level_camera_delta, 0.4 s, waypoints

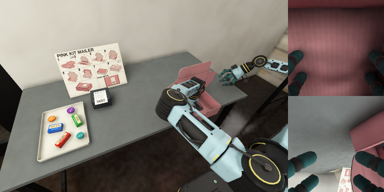R 505 577 723, -67 73 11, -31 -15 -94, 47, tips 19 -32 116, 19 32 115, -19 32 115, -19 -32 116. L 272 685 554, 0 100 0, -92 0 -38, 93, tips 19 55 131, 19 -55 131, -19 -54 131, -19 54 131. Base. Camera 701, 0 70 71, 100 0 0

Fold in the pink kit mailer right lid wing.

R442498578519469530501t500500500i500500500m500500500r500500499 L500510499500500500485t500493502i500507501m500504501r500496501 B500500500
